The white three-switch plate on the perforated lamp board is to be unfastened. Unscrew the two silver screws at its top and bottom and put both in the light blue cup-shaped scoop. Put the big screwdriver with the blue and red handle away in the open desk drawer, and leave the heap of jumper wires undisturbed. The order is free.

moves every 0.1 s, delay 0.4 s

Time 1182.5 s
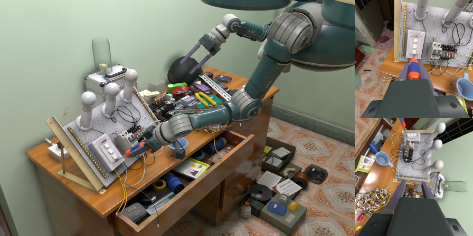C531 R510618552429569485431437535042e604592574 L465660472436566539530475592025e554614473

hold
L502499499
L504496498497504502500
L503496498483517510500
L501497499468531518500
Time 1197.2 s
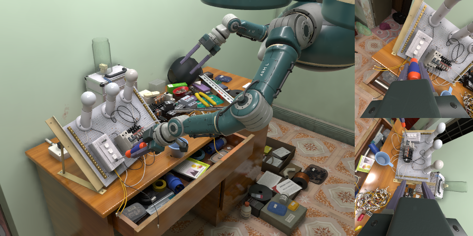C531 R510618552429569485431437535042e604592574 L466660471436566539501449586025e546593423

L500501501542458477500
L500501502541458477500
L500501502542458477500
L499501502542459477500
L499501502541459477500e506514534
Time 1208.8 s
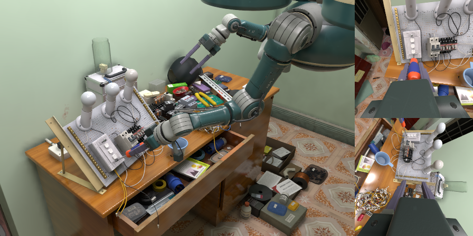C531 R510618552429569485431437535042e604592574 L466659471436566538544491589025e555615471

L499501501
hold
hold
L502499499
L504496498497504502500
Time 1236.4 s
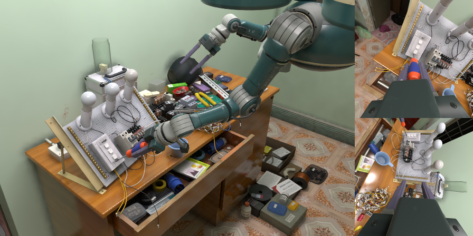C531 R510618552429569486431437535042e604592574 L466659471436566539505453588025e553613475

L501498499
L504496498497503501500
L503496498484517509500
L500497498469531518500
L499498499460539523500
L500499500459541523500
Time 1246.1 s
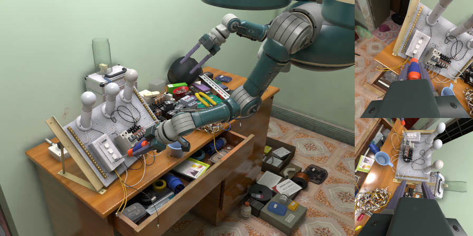C531 R510618552429569485431437535042e604592574 L467658471436566539521466592025e554614475

L501499501460540523500
L501500500460540523500
L500500500460541523500
L500500500459541523500
L500500500459541523500
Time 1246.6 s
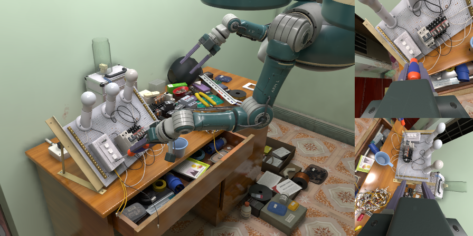C531 R510618552429569485431437535042e604592574 L468657471436568537575546547025e560617462

L501501500460541523500
L501500500460541523500
L501500500459541523500
L500500500460541523500
L500500499460541523500
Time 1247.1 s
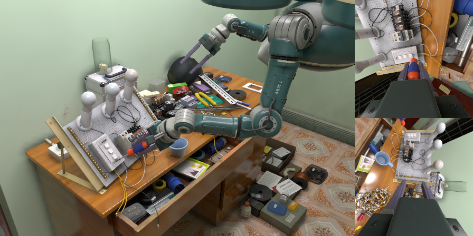C531 R510618552429569485431437535042e604592574 L468658471434567535547573449025e562615446

L500500498459541523500
L500500499460540522500e482474476
L500501499460540522500
L500500499460540522500
L500500499460541522500
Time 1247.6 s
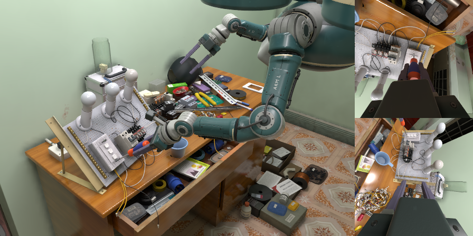C531 R510618552429569485431437535042e604592574 L468658471433565536467518407025e559606431

L499499499460541522500e489487494
L499499499460540523500e495494498
L500500500459541523500e496496499
L499499500459541523500e495494499
L498499500460541523500e494494499
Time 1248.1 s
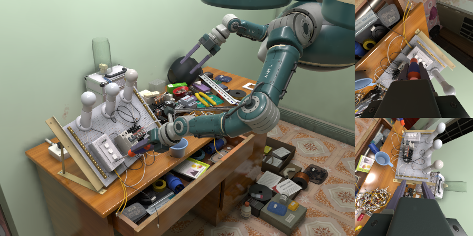C531 R510618552429569485431437535042e604592574 L468658471434564539425442468025e550594422

L499499500459541523500e495494499
L500499500459541523500e495495499
L499499500459540523500e496496499
L499499500459541523500e496497500
L500499501459541523500
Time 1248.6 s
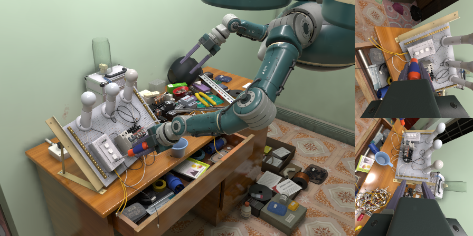C531 R510618552429569486431437535042e604592574 L468658470435565540467429563025e547591421

L500499501459541523500e493492499
L500500501462538521500
L499500501475525514500
L498501502
hold
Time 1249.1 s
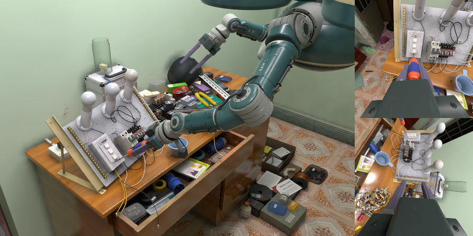C531 R510618552429569486431437535042e604592574 L468658471436567538547494588025e545588421

hold
hold
L499501500500500500500
L497502500
L497502501
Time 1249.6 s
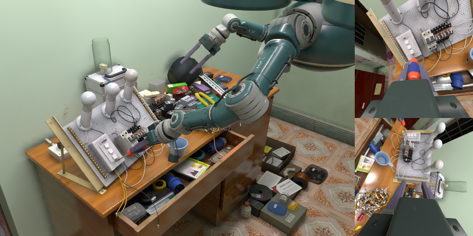C531 R510618552429569486431437535042e604592574 L467658471436567537568527568025e542586421

L498501501
hold
hold
L499501500516484491500
L499501500532468482500
L499501500541459477500
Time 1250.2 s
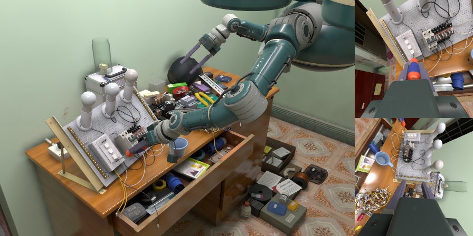C531 R510618552429569485431437535042e604592574 L466659471436567537568527568025e541587422

L499501500541459477500
L499502500542458477500
L500502500541459477500
L500502501541459477500
L500501501541459477500
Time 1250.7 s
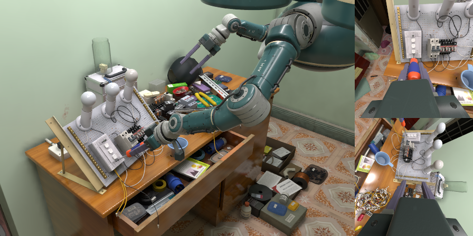C531 R510618552429569485431437535042e604592574 L466659471436567538541487590025e544590422

L500501501542458477500
L500501501542458477500
L500501501541459477500e517525529
L500501502541459477500
L500501502541459477500
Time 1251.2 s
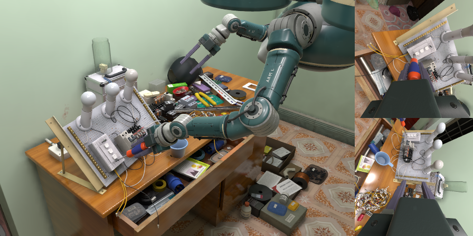C531 R510618552429569486431437535042e604592574 L467659471435565539461427556025e553600426

L500501502541459478500
L499501502541459478500
L499500502541459477500
L499500502540460478500
L499500502541459478500e497506536
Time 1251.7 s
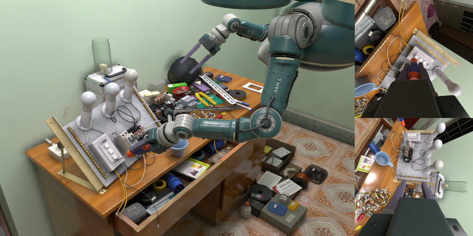C531 R510618552429569486431437535042e604592574 L467659471434565538425448458025e561612439

L499500502541458477500
L498500501541459477500
L498500501541459477500
L498500501541459478500
L498500501541459477500e486494530
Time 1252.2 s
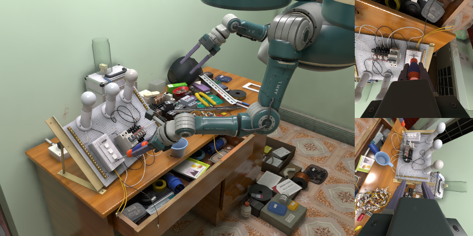C531 R510618552429569486431437535042e604592574 L467659471433565536474526407025e562617456

L498500501541459477500e488495520
L498500501541459477500e494497506
L498500500540459477500e497499497
L498501500541459477500e497500496
L498501500541459477500e497500496
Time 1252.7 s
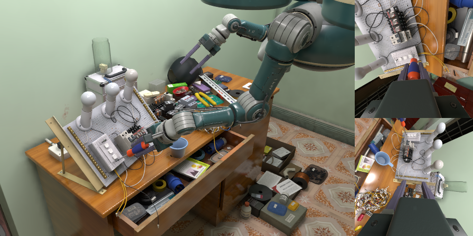C531 R510618552429569486431437535042e604592574 L467659472435567536553574458025e557616471

L499501500541459477500e498500496
L499501500540460477500e497499498
L499501500541460477500e496499500
L499501499541459477500
L499501500541459477500
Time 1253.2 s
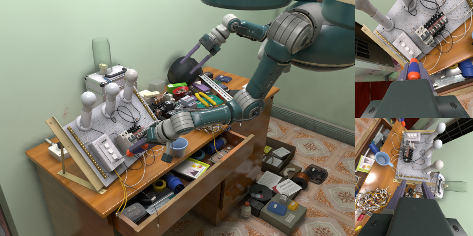C531 R510618552429569485431437535042e604592574 L467659471436567537573539556025e556615472

L499501500538462478500
L499501500525476486500
L499501501510490494500
L499501501
hold
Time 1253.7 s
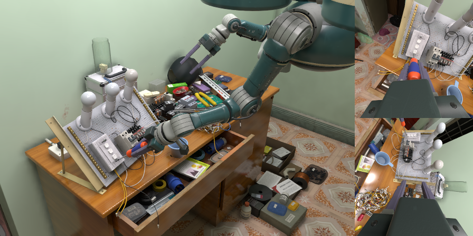C531 R510618552429569486431437535042e604592574 L467659471436566539513460591025e553613475

hold
L502499499
L504496498497504502500
L503496498483517510500
L500497498468531518500
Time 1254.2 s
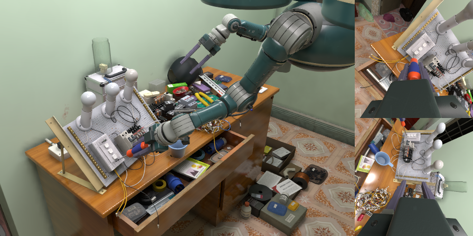C531 R510618552429569485431437535042e604592574 L467659471436566539487440579025e551612479

L500499499461539522500
L500499500460541523500
L500499501460541523500
L500499501459541523500
L500499501459541523500
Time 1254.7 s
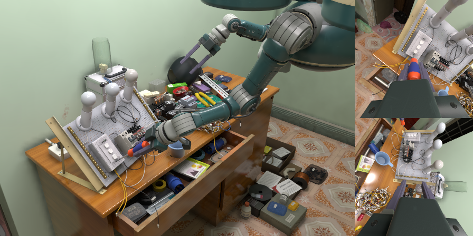C531 R510618552429569486431437535042e604592574 L468658470436566539513460591025e554614475

L500500501460541523500
L501500501460541523500
L501500500460540523500
L501500500460540523500
L500500500460541523500
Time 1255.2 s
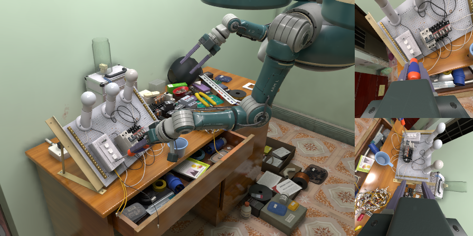C531 R510618552429569485431437535042e604592574 L468657471436568537573539556025e560617462

L501500500460541523500
L501500499459541523500
L501500499460541523500
L500501500460541523500
L500501499459541523500
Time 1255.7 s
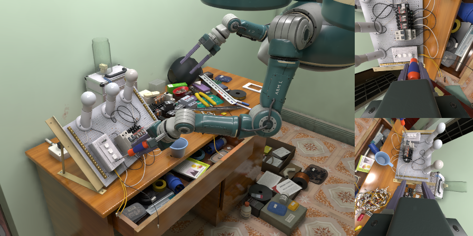C531 R510618552429569485431437535042e604592574 L468658471435567535553574459025e563615447

L500500499459541523500
L500500499459541522500
L500500499459541522500
L500500499460540522500
L500500499460541523500
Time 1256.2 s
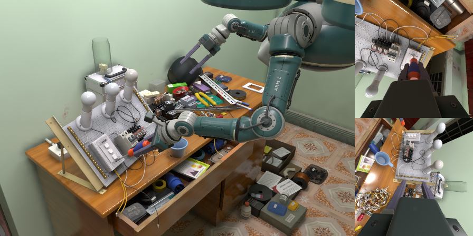C531 R510618552429569485431437535042e604592574 L468658471433565536475526407025e560607431

L499499499460541522500e487483493
L499499499460540522500e491490496
L499499500460540523500e494494498
L499499500460541523500e494494498
L499499500459541522500e495494499
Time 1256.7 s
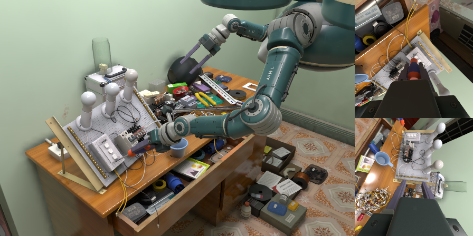C531 R510618552429569485431437535042e604592574 L468658471433564538426447459025e551595422

L499499500459541523500e494494499
L499499500459541523500e495495500
L499499500459541523500e496496500
L499499501460540523500e497497500
L500499501459541523500e495495499
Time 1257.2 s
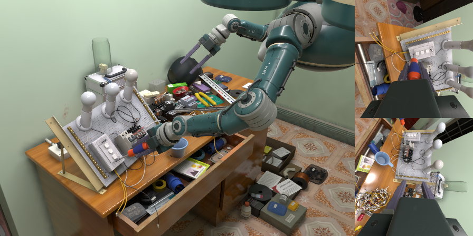C531 R510618552429569486431437535042e604592574 L468658470435565539460427555025e547591421

L500499501459541523500
L500500501462538521500
L499501501476525514500
L498501501490510505500
L499501501
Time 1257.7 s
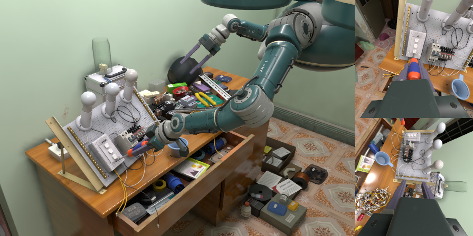C531 R510618552429569486431437535042e604592574 L468657471436567539540486591025e545588420

hold
hold
hold
L499501500
L498502501
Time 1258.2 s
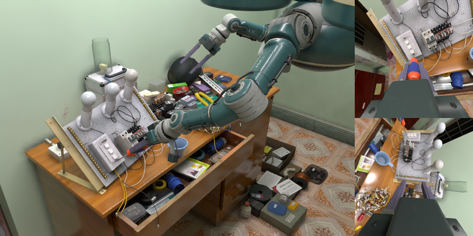C531 R510618552429569486431437535042e604592574 L467658471436568537569527567025e541585421

L497502501
hold
hold
hold
L500499500
L501497500
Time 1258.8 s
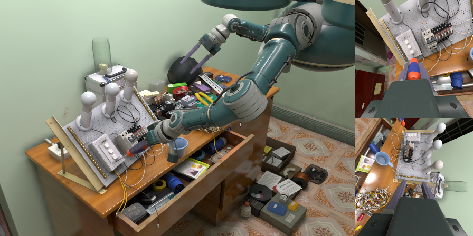C531 R510618552429569485431437535042e604592574 L467658471437568538569527568025e541586421

hold
L500500500
L498502500
L498502501
L498501501
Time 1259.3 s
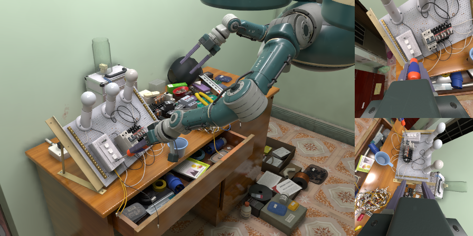C531 R510618552429569486431437535042e604592574 L467658471436568537568527568025e541585421

hold
hold
L499501500516484492500
L499501500532467482500
L499501500541459478500
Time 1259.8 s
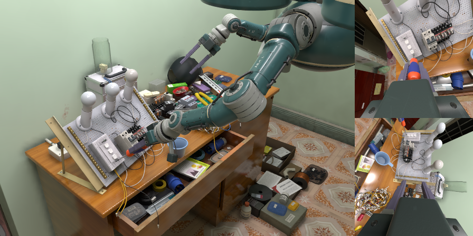C531 R510618552429569486431437535042e604592574 L466658471437568537568527568025e541586422

L499501500541459477500
L499502500541459477500
L499502500542458477500
L500502500542458477500
L500501501541459477500
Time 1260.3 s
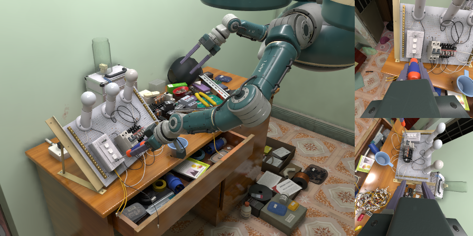C531 R510618552429569485431437535042e604592574 L466658471436567538533479592025e544589422

L499501501541459477500e520528521
L500501501541459478500
L500501502541458478500
L500501502541458477500
L499501502541459478500
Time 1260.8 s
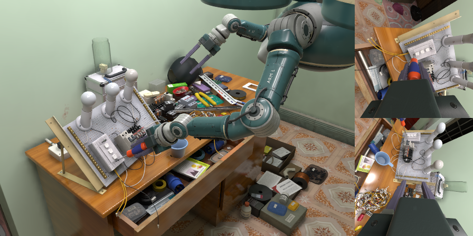C531 R510618552429569486431437535042e604592574 L467659471435566539453425548025e552599425

L499501501542459478500
L499500502542459478500
L499500502541458477500
L499500502541459477500
L499500502541459478500e497506536
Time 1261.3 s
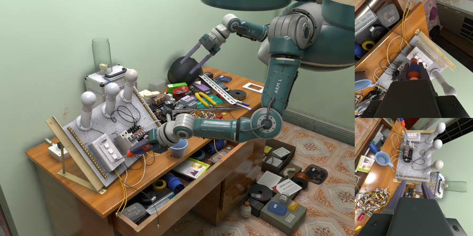C531 R510618552429569486431437535042e604592574 L467659471434565538427454450025e561612439

L498500502541459478500
L498499502541459477500
L498499501541459478500
L498500501540459478500
L498500501540459477500e485494529
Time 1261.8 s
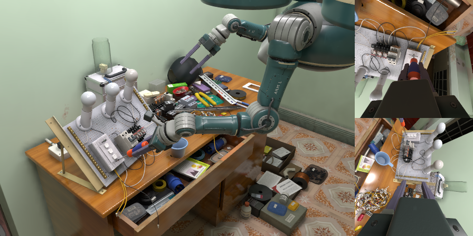C531 R510618552429569486431437535042e604592574 L467659471433565536483534407025e562617455

L498500500540460477500e487494521
L498500500541459477500e492496509
L498500500541459478500e497499497
L498500500541459477500e498500494
L498500500540460477500e498500495
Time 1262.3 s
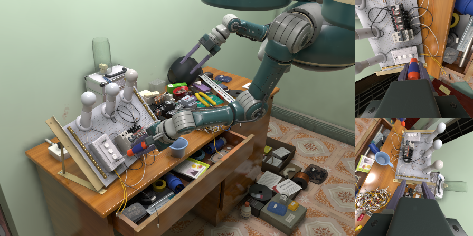C531 R510618552429569486431437535042e604592574 L467658472435567536559574468025e558616471

L498501500541459477500e497500497
L499501500541459477500e498500499
L499501500541459477500e497499500
L499501499541459477500
L499501499541460477500
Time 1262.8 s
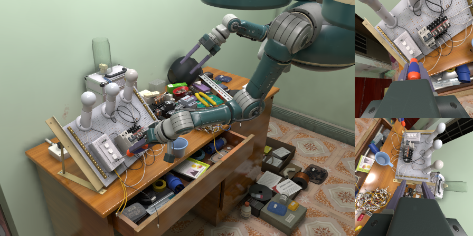C531 R510618552429569485431437535042e604592574 L467658471436567537570532564025e556615472

L499501500538463479500
L499501500525475486500
L499501501
hold
hold
